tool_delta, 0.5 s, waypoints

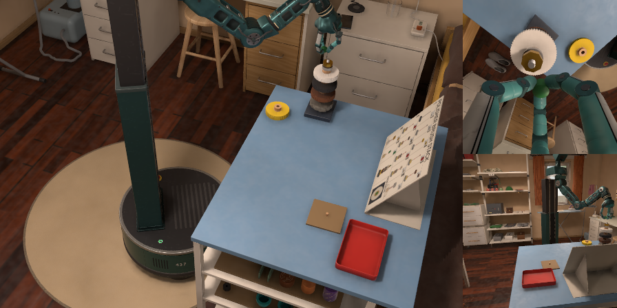R 371 1245 1831, 0 100 0, -98 0 21, 14, tips 0 -14 152, 14 8 152, -14 8 151. Base. Camera 1545, 1 70 71, 100 -1 0

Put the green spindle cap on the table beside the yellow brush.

R463587562499500509511t500529481i465479470m534481471 B500500500
